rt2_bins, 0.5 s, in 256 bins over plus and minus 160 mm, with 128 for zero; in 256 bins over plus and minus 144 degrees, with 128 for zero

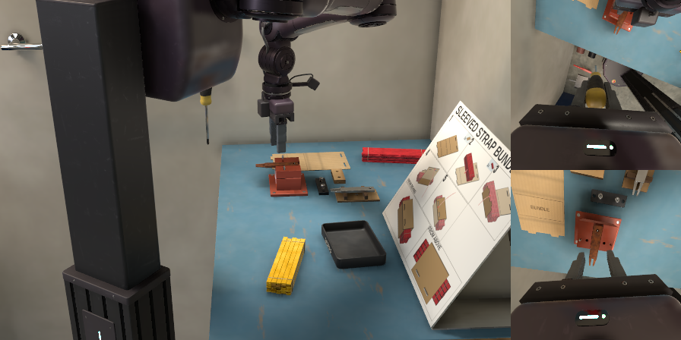R 449 0 114, 1 0 -100, -66 -75 0, 41. L 379 158 268, 0 0 -100, -64 -77 0, 29. Base. Camera -843 -795 707, 76 51 -40, 55 -84 -2

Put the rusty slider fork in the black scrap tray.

0 122 141 128 128 128 117 159 128 128 128 128 128 128 255 128 128 128
